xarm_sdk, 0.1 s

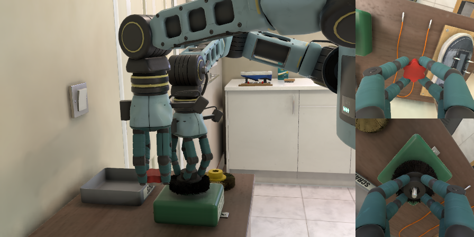R 470 -74 106, 0 0 -100, -47 88 0, 17, tips 19 -15 132, 19 18 131, -19 17 131, -19 -21 131. L 547 138 177, 0 0 -100, 10 100 0, 15, tips 19 14 131, 19 -17 130, -19 -15 130, -19 14 131. Base. Camera 546 754 394, -6 -98 -20, -100 7 -4
right.set_servo_cartesian([470.0, -74.3, 105.8, 180.0, 0.3, -152.1])
right.set_gripper_position(131)
right.move_thumb(18.6, -15.4, 131.7)
right.move_index(18.6, 17.9, 131.3)
right.move_middle(-18.6, 17.2, 131.1)
right.move_ring(-18.6, -20.5, 131.3)
left.set_servo_cartesian([547.1, 137.6, 177.5, 180.0, 0.2, 174.3])
left.set_gripper_position(116)
left.move_thumb(18.9, 14.3, 130.6)
left.move_index(18.6, -17.1, 130.1)
left.move_middle(-18.6, -14.7, 129.9)
left.move_ring(-18.6, 14.1, 130.6)
base.move(0.0, 0.0, 0.0)

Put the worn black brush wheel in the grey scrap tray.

right.set_servo_cartesian([470.2, -75.0, 120.2, 179.9, 0.3, -152.1])
right.set_gripper_position(0)
right.move_thumb(18.6, -5.5, 127.6)
right.move_index(18.6, 3.9, 126.3)
right.move_middle(-18.6, 4.2, 126.1)
right.move_ring(-18.6, -3.5, 125.3)
left.set_servo_cartesian([547.2, 137.8, 177.5, 179.9, 0.1, 174.3])
left.set_gripper_position(1)
left.move_thumb(18.0, 8.0, 128.5)
left.move_index(20.6, -5.8, 126.1)
left.move_middle(-16.6, -4.4, 125.9)
left.move_ring(-16.6, 2.4, 126.8)
base.move(-0.1, -0.1, 0.0)
